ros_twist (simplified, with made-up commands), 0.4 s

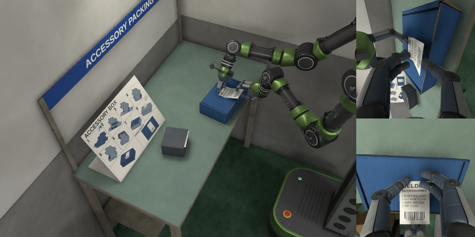R 688 -54 917, 13 1 -99, 3 -100 0, 20, tips 0 -20 145, 12 19 147, -12 15 145. L 574 -45 939, 83 -8 -55, -55 6 -83, 22, tips 0 21 146, 12 -18 146, -12 -19 147. Base. Camera 191 1211 2259, 34 -55 -76, -88 -47 -5

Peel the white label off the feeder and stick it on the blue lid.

right_twist: {linear: {x: -0.001, y: 0.001, z: 0.001}, angular: {x: 0.00, y: 0.00, z: 0.00}}
right_gripper: {position: 0.028}
right_thumb: {thumb_x: 0.000, thumb_y: 0.000, thumb_z: 0.000}
right_index: {index_x: 0.000, index_y: 0.000, index_z: 0.000}
right_middle: {middle_x: 0.000, middle_y: 0.006, middle_z: 0.002}
left_twist: {linear: {x: -0.076, y: 0.159, z: 0.044}, angular: {x: 0.00, y: 0.00, z: 0.00}}
left_gripper: {position: 0.021}
left_thumb: {thumb_x: 0.000, thumb_y: 0.000, thumb_z: 0.000}
left_index: {index_x: 0.000, index_y: 0.000, index_z: 0.000}
left_middle: {middle_x: 0.000, middle_y: 0.000, middle_z: 0.000}
cmd_vel: {linear: {x: 0.000, y: 0.000}, angular: {z: 0.000}}
